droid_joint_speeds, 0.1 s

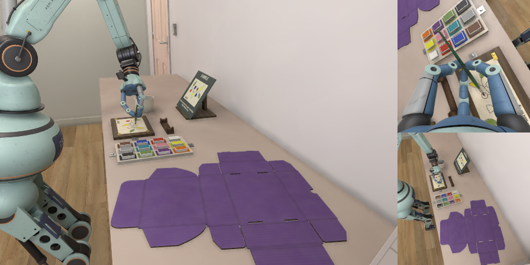R joints -22 27 126 -55 53 -50, 341 -21 88, 0 -66 -75, -48 66 -58, 10, tips 0 -13 146, 10 6 145, -11 7 146. Torso joints 278. Base. Camera 237 -1127 418, 28 89 -35, 96 -30 0

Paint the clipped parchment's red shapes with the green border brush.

[0.02, 0.03, 0.00, -0.03, -0.02, 0.02, 1.00, 0.000, 0.000, 0.000, 0.000, 0.000, 0.000, 0.000, 0.000, 0.000, 0.000, 0.000, 0.000, 0.00]
